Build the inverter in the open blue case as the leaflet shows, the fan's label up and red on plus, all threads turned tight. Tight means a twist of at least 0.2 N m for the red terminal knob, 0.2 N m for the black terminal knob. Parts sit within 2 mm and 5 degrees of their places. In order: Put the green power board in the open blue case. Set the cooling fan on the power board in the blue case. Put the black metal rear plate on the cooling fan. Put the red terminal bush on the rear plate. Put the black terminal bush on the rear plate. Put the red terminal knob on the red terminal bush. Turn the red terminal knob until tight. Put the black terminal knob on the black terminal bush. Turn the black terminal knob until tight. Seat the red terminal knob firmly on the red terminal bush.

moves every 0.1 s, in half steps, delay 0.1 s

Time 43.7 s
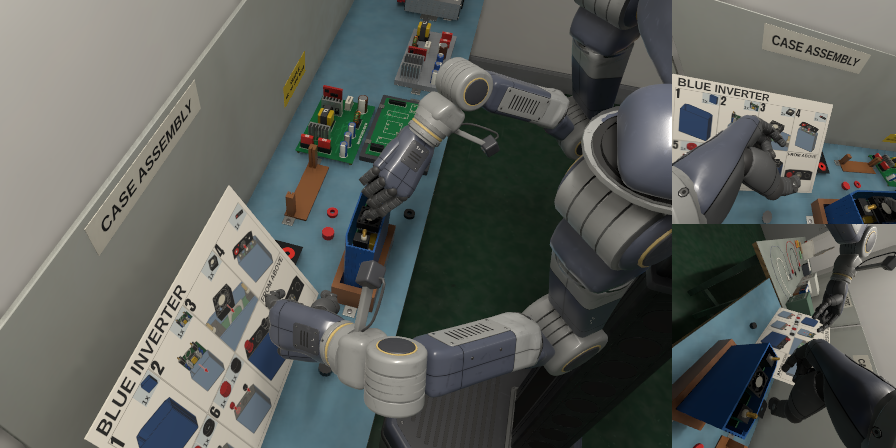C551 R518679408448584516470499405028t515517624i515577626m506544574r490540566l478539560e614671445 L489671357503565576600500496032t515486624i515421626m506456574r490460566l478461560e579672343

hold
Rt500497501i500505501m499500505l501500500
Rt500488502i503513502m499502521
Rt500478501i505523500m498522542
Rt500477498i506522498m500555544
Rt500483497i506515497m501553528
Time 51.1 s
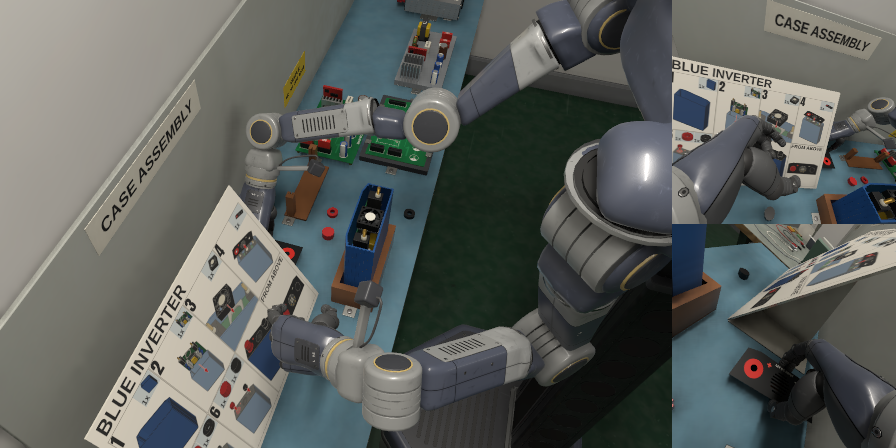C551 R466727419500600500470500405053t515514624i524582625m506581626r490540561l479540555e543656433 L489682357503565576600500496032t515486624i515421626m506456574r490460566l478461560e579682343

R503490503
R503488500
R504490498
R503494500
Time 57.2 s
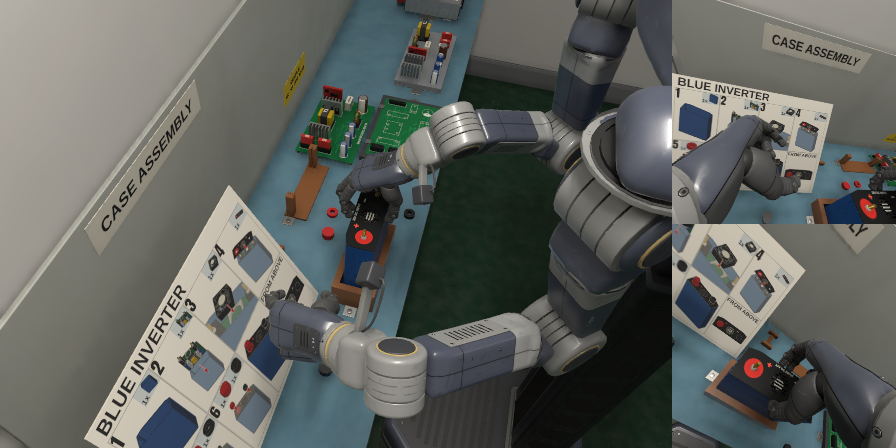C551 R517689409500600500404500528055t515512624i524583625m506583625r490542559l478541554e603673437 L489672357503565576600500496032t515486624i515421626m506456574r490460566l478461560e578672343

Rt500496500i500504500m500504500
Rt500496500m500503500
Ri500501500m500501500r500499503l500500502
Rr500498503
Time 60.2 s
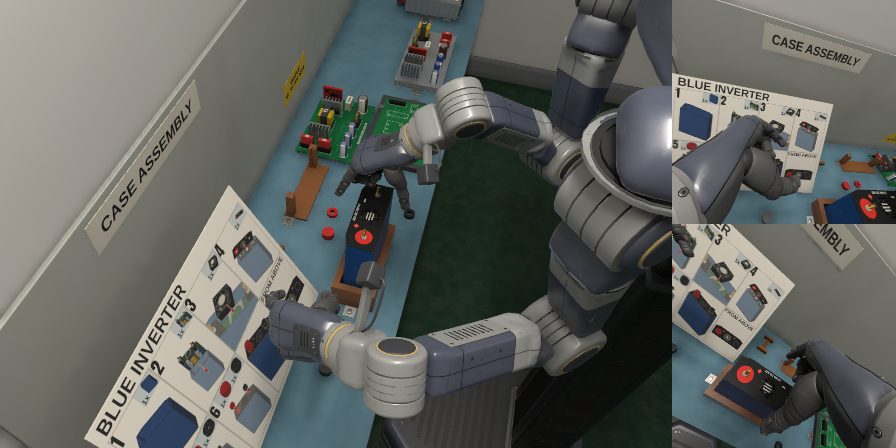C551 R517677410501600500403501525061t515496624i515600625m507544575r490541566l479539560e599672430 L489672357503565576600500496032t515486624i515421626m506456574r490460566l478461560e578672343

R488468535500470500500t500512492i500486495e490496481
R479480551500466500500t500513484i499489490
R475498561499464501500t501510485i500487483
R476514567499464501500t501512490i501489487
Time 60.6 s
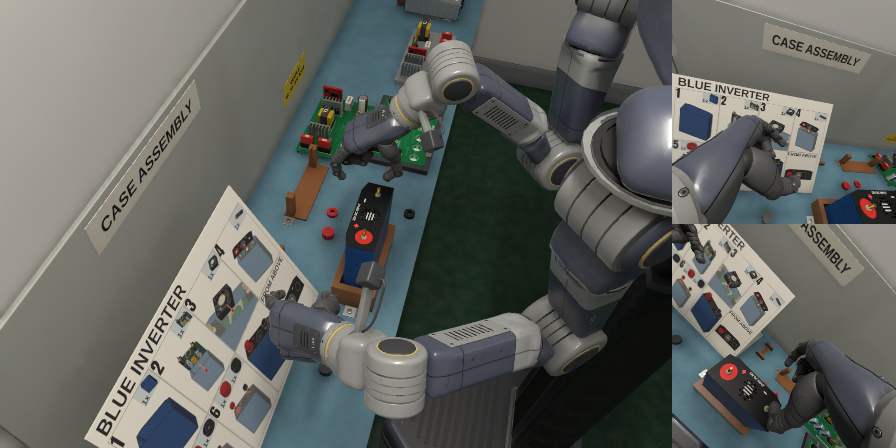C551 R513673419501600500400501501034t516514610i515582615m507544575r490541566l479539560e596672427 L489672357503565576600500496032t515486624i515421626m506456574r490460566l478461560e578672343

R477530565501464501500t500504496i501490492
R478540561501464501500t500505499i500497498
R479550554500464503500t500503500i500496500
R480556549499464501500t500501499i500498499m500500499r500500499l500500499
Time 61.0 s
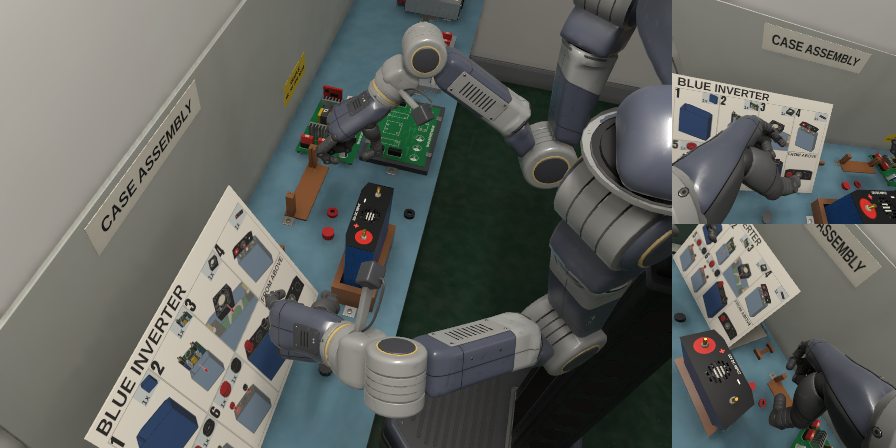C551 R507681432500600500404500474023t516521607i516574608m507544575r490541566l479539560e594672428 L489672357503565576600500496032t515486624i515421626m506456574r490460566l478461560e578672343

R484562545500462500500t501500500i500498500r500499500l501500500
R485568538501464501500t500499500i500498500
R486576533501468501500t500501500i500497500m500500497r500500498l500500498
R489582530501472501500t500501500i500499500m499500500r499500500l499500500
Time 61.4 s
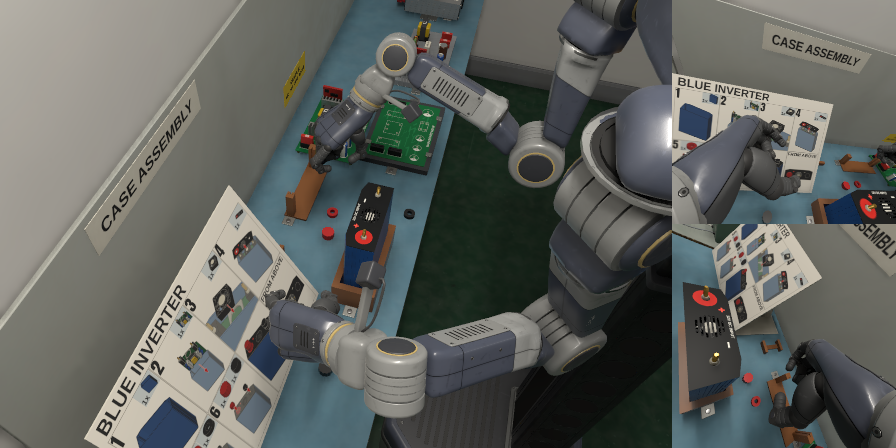C551 R503696441501600500414500449021t516521606i517570608m507544573r490540566l479539559e589671428 L489672357503565576600500496032t515486624i515421626m506456574r490460566l478461560e578672343

R492590525500482503500i500501500l500500501
R496596520m500500502r500500501e500500500
R499586513
R499570504
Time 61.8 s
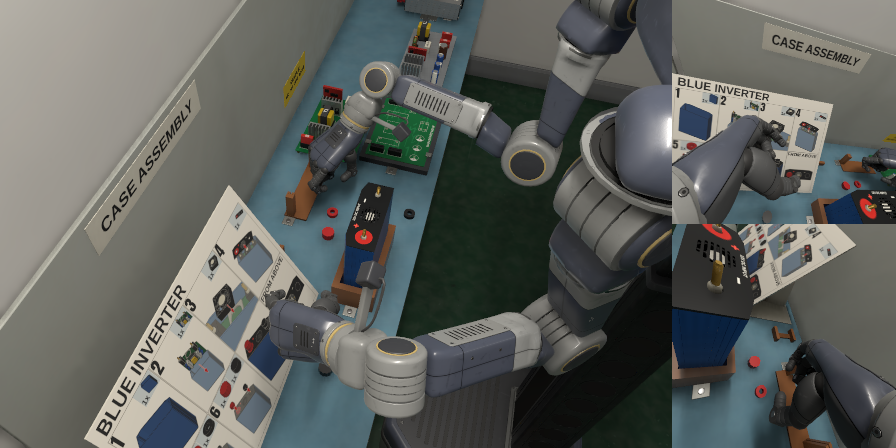C551 R502716446500600499418499442021t517522606i517571608m506544574r490540566l479539560e588671429 L489672357503565576600500496032t515486624i515421626m506456574r490460566l478461560e579672343

R500552503
R501534501
R501516501
hold
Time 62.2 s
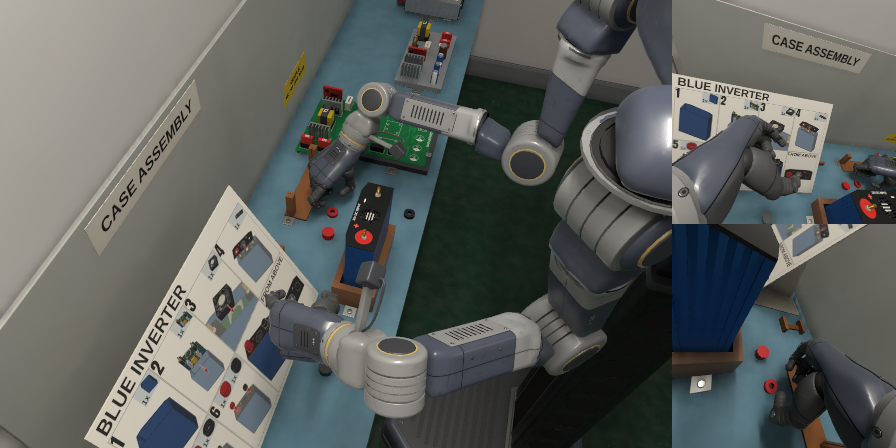C551 R501725446500600500418499443021t517522606i517571608m506544574r490540566l479539560e589671429 L489672357503565576600500496032t515486624i515421626m506456574r490460566l478461560e579672343

hold
R501516499
R501534499501500499500
R500538500
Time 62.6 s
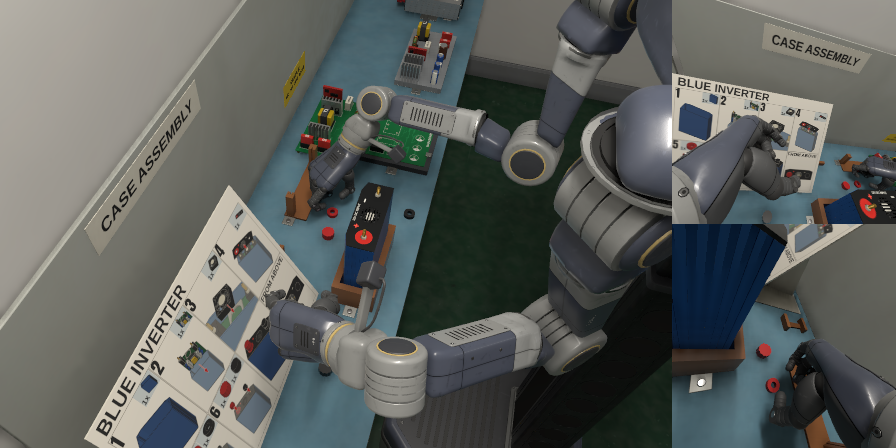C551 R501729446500600500418500443021t517522606i517571608m506544574r490540566l479539560e588671429 L489672357503565576600500496032t515486624i515421626m506456574r490460566l478461560e578672343

R500534500
R503528500
R503522500
hold
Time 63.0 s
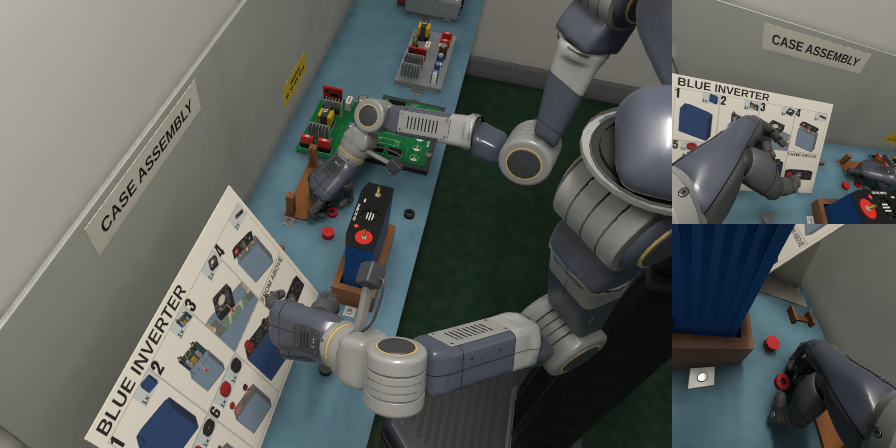C551 R501735446500600500418500443021t517522606i517571608m506544574r490540566l479539560e587671429 L489672357503565576600500496032t515486624i515421626m506456574r490460566l478461560e578672343

hold
Rt500504500i500496501
Rt501511500i501490501
Rt500502500i500498500m500500499l500500499
Rt501504498i501497498m500500497r500500497l500500497
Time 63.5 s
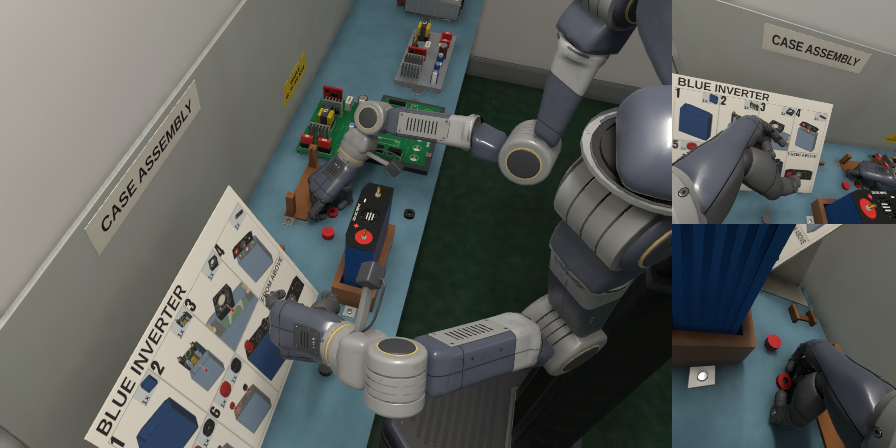C551 R501735446500600500418500443012t517528607i517565608m506544574r490540566l479539560e587671429 L489672357503565576600500496032t515486624i515421626m506456574r490460566l478461560e578672343

Rt500502498i500498498
Rm500500497r500500497l501500497
Rt500503500i500497500m500500497r500500497l501501497
Ri501496500m500500497r500500497
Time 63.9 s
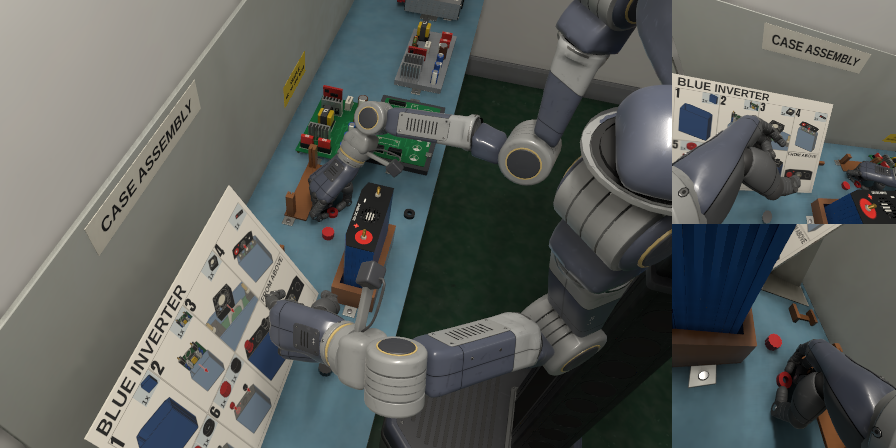C551 R501736446500600500418500443011t517529605i518565607m506544571r490540563l479539556e587671429 L489672357503565576600500496032t515486624i515421626m506456574r490460566l478461560e578672343

Rt501504499m500500497r500500497l500500498
R503500500i501496499m500500497r500500497l500500498
Rt500505499m500500497l500500498
Ri500495498m500500497r500501498l500501498
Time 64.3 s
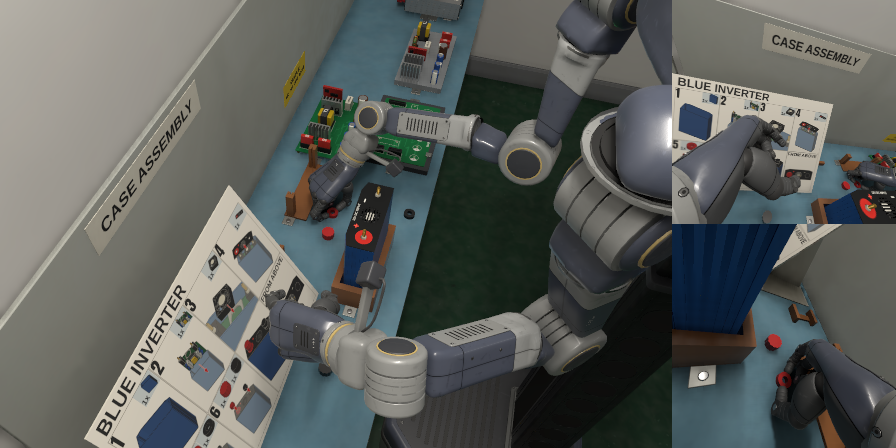C551 R501735446500600500418500443010t518530606i518564607m506544567r491540559l479540553e588671429 L489672357503565576600500496032t515486624i515421626m506456574r490460566l478461560e578672343

Rt500504499m500500497
R501496501
R501486501m500501498r499501499l500501499
R501468499
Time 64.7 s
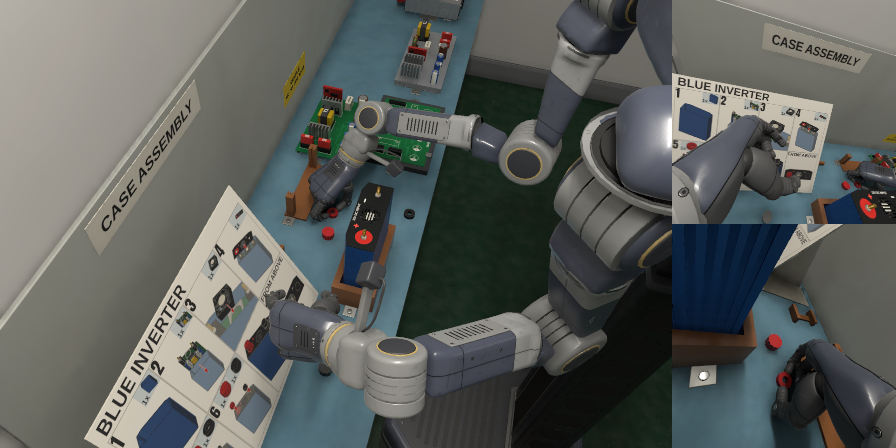C551 R501735446500600500418500443010t517530606i518564607m506544563r491541558l479541552e588671429 L489672357503565576600500496032t515486624i515421626m506456574r490460566l478461560e578672343

R503448497
R502426494r500501499
R503406487
R507398480e501500493
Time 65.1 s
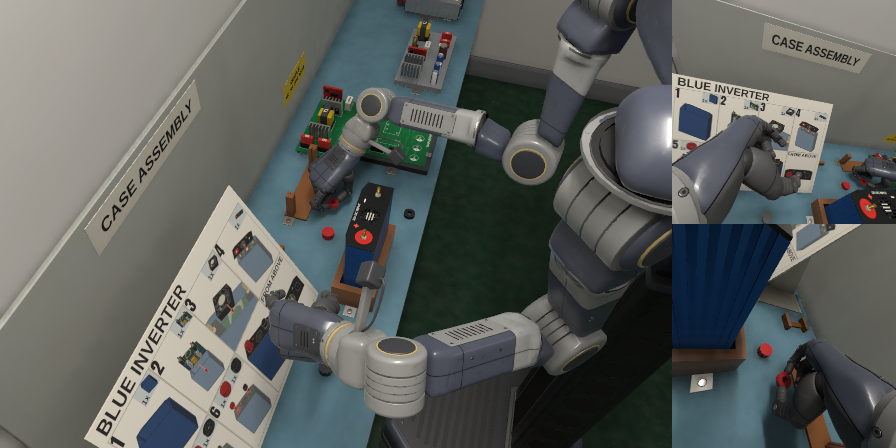C551 R501722445500600500418500443010t517530606i518564607m506545563r490542556l478542551e590672430 L489672357503565576600500496032t515486624i515421626m506456574r490460566l478461560e578672343

R508396473e497498489
R509398463
R514402454
R517406445
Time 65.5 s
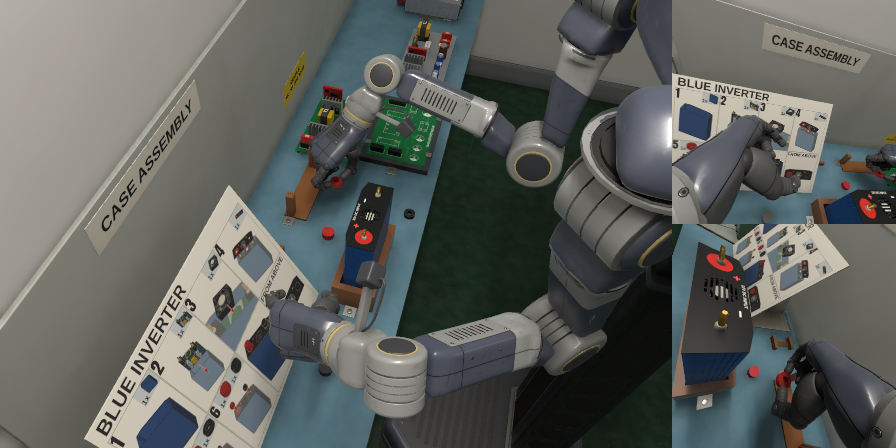C551 R503699438500600501418500443010t517530606i518564607m506545563r490542556l478542551e590671428 L489672357503565576600500496032t515486624i515421626m506456574r490460566l478461560e578672343

R517412435
R520422427
R524432419
R525444412
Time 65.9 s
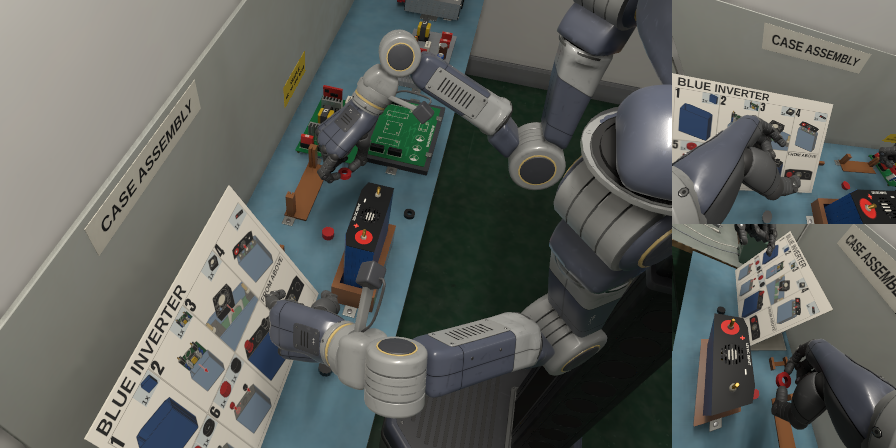C551 R507681423500600501418500443010t517530606i518564607m506545563r490542556l478542551e589671426 L489672357503565576600500496032t515486624i515421626m506456574r490460566l478461560e578672343

R527460404e506498481
R526490405
R522524418
R518544444
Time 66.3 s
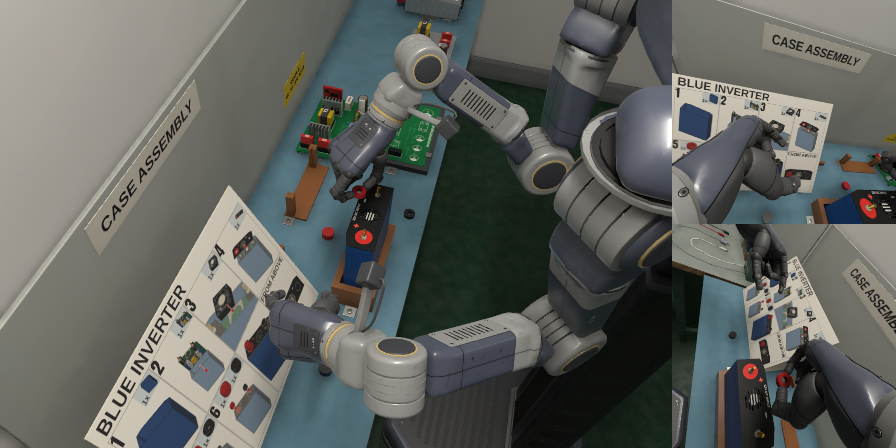C551 R512676403500600501418500443010t517530606i518564607m506545563r490542556l478542551e593671425 L489672357503565576600500496032t515486624i515421626m506456574r490460566l478461560e578672343

R511548472
R505536491
hold
R501502501
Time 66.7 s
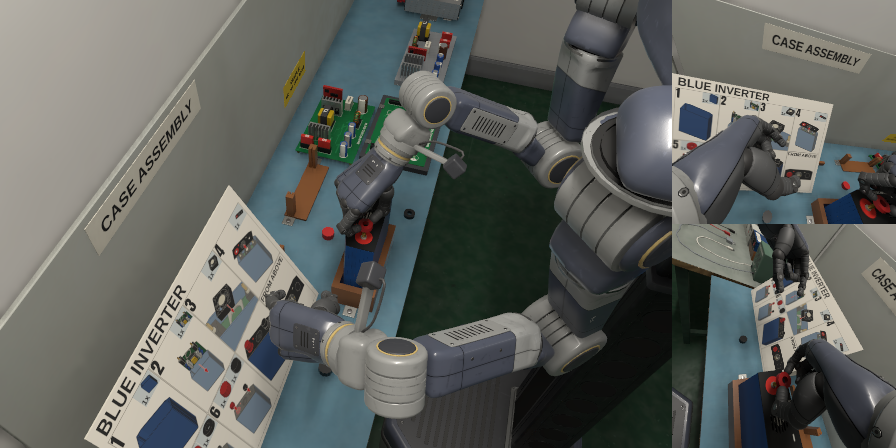C551 R514685397500600501418501443010t517530606i518564607m506545563r490542556l478542551e597672430 L489672357503565576600500496032t515486624i515421626m506456574r490460566l478461560e578672343

hold
hold
R500508503
R502516504
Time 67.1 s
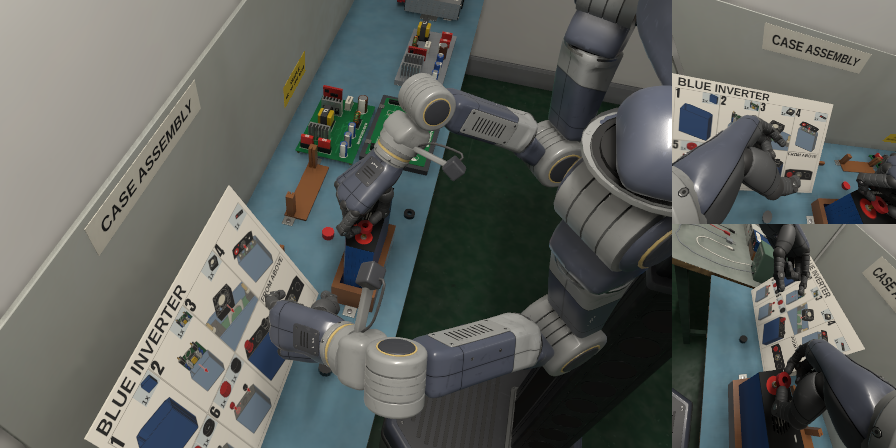C551 R514685397500600500418500443010t517530606i518564607m506545563r490542556l478542551e598672430 L489672357503565576600500496032t515486624i515421626m506456574r490460566l478461560e578672343

R502522504
R501524501
R503520500
R503514500t501504499i500497499r500501500
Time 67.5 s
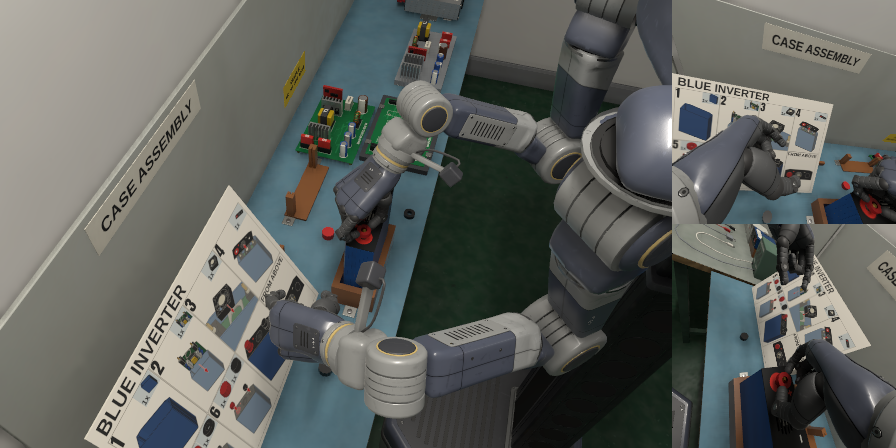C551 R513690398500600500418501443010t517530606i518564607m506545563r490542556l478542551e600673433 L489672357503565576600500496032t515486624i515421626m506456574r490460566l478461560e578672343

Rt500501500i500499500
Rt500499500i500501500r500499500
Rt500497501i500502500r500499500
R501500501t500496500i500503500
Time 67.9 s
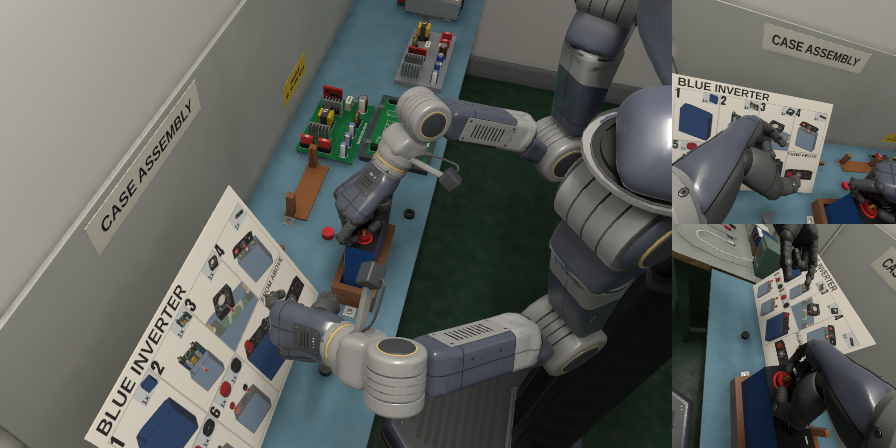C551 R513691398500600500418500443012t517529607i517565608m506545563r490542556l478542551e600673433 L489672357503565576600500496032t515486624i515421626m506456574r490460566l478461560e578672343

Rt499495501i499504500
Rt499496500i499504500m500499505r500499504l500499501
Rt500498499m500498507l501498505
Rt500499499i500502500m500499508r500499507l500499504
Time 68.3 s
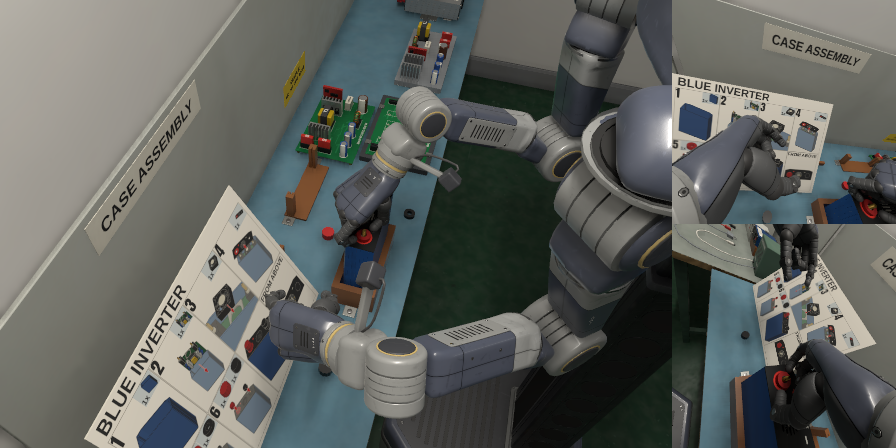C551 R513691398500600500418500443018t516523607i517570608m506544565r490541558l478541552e600673433 L489672357503565576600500496032t515486624i515421626m506456574r490460566l478461560e578672343

Rm500500506l500499503
Rm500500505r500500504l500500502
hold
Rr500500502l500500502
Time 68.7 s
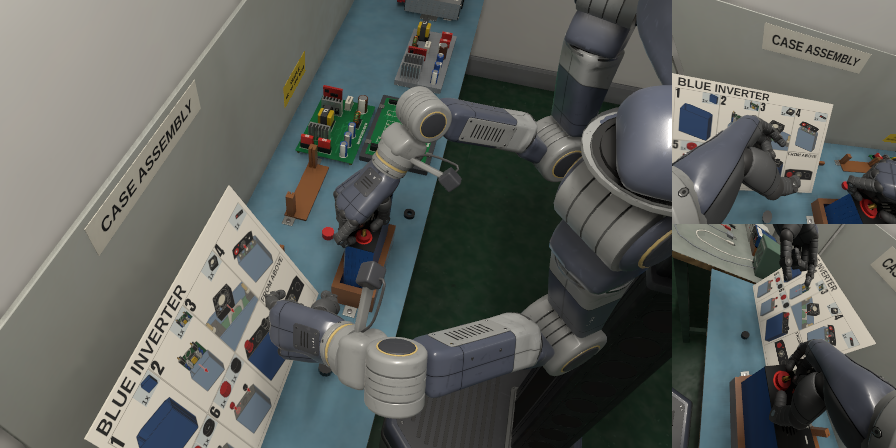C551 R513691398500600500418500443019t517523606i517571608m506543573r490540564l478540556e600673433 L489672357503565576600500496032t515486624i515421626m506456574r490460566l478461560e578672343

hold
Rl500500502
R503494500t500499500
R503468500
R506440502500498500500l501499501
